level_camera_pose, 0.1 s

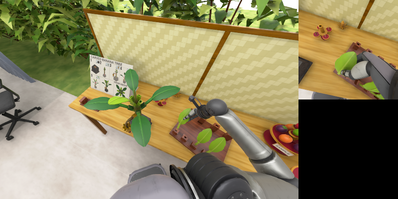R 208 515 271, -60 80 -10, 58 51 63, 4, tips 12 31 105, 18 47 105, 3 47 105, -10 45 102. Base. Camera 744, 0 79 62, 100 0 0
R552629318440580490558551563004t500500500i500500500m500500500r500500500 B500500500

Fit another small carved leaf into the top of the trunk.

R549616317439578486554554565000t499505499i500498500m500499500r499499499
